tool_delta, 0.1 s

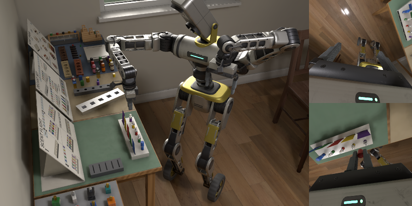R -125 1068 1407, 0 100 1, -22 -1 97, 17. L 293 824 1227, 0 100 0, -85 0 53, 110. Base. Camera 2015, 0 60 80, 100 0 0

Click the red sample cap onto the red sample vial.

R492445504501500502483 L500500500 B500500500
